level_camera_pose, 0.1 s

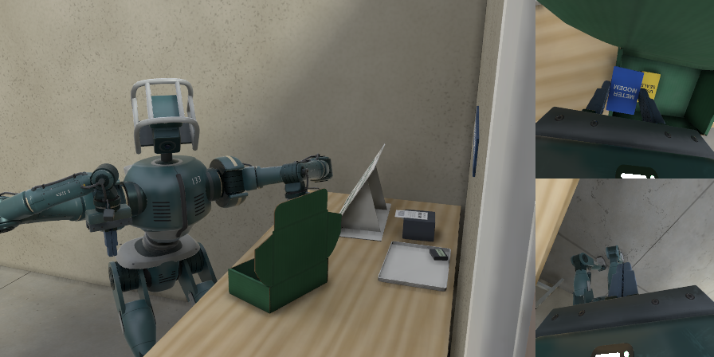R -425 599 1337, 0 100 -1, -86 0 -52, 0. L 109 645 1511, 18 97 -17, -73 1 -68, 50. Base. Camera 768, 0 28 96, 100 1 0
R394650584500600499414500448000 L527661628518597483427501432050 B500500500

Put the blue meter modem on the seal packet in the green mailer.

R394650584500600499414500448005 L518661619521596479429500430048
